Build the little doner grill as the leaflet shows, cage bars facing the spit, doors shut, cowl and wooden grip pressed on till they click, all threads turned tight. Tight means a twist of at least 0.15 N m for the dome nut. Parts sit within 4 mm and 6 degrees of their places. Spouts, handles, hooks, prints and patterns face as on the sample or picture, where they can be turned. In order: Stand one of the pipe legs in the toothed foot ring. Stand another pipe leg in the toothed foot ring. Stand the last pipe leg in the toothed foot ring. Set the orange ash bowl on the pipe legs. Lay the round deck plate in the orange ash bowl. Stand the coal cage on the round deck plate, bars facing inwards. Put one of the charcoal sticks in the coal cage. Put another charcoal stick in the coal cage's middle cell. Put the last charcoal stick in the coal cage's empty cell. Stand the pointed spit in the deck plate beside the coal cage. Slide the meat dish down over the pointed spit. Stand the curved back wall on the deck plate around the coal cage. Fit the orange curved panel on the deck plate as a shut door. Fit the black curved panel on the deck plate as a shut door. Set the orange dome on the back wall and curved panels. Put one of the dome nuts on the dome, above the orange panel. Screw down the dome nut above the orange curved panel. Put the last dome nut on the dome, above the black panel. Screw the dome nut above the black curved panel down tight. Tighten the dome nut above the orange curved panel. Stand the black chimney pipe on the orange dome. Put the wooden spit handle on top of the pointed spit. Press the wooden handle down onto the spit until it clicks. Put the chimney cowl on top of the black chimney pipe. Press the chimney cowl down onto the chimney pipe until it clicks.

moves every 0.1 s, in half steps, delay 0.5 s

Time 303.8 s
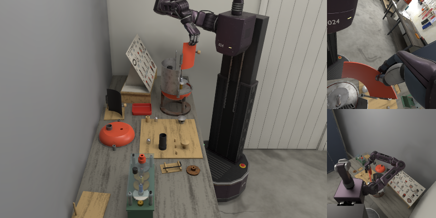C532 R543628631493599513577513437000t512535604i518545605m503545605r489541601l476542592e500594697

R503496500501506499500
R503496500501506499500
hold
R503498500499504499500
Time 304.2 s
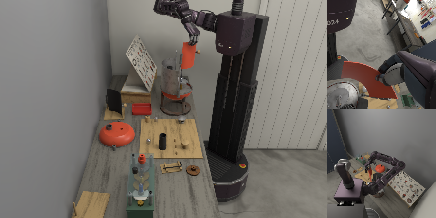C532 R543628631494599513576513436000t512535604i518545605m503545605r489541601l476542592e500594697

R503498500499506499500
R503496500500506500500
R503496500500506500500t497527485i498479488m501493497
R503496500
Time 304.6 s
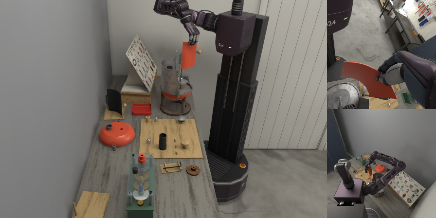C532 R543628631495599513573513433000t512535604i518545605m503545605r489541601l476542592e500594698

hold
Rt497528484i498480489m500495498
R503496500500502500500
hold
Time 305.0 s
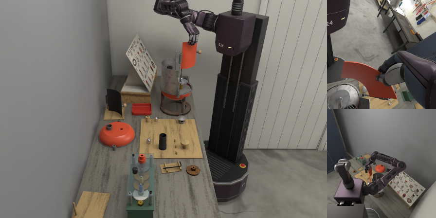C532 R543627632496599513571512430000t512535604i518545605m503545605r489541601l476542592e500594699

hold
R504498499
R504498499501504501500
R506498497503506500500
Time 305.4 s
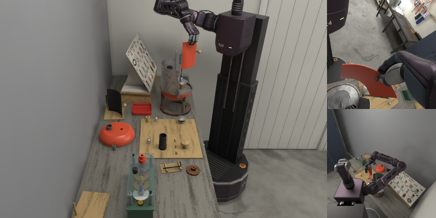C532 R543627632497599513570511429000t512534604i518544605m504545605r489541601l476542592e500594699

R506498497501506499500
R504498499500504500500
R503498500500504500500
hold
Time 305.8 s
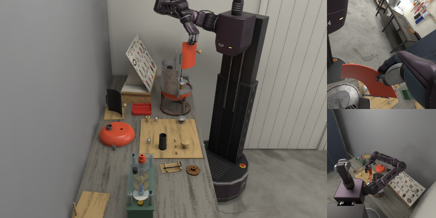C532 R543627632497599513569511429000t512534604i518544605m504545605r489541601l476542592e500594700

hold
R504496499
Rt498528484i498481490m500494497
hold
